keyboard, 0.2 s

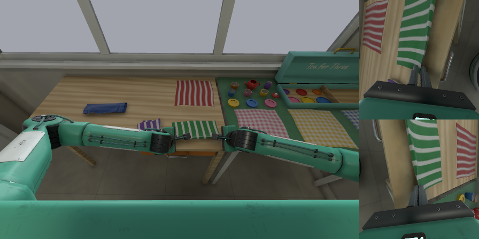R 199 631 377, -20 81 55, -5 -57 82, 2. L -26 630 370, 22 80 56, 4 57 -82, 8. Base. Head 0 52. Camera 1395, 0 79 61, 100 0 0

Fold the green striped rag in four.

R> z15
